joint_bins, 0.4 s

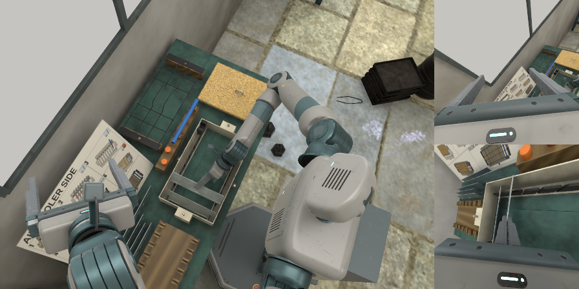R joints 35 48 -83 130 -162 50 100, 424 -60 62, 38 56 -74, -3 -79 -62, 1. L joints -10 139 49 94 -43 56 -10, 576 198 847, 66 -44 -61, -69 -68 -25, 128. Torso joints 923. Base. Camera 308 267 1460, 8 -36 -93, -92 -39 7

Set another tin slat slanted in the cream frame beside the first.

111 116 141 115 126 128 115 1 128 128 128 128 128 128 128 255 128 128 128 128
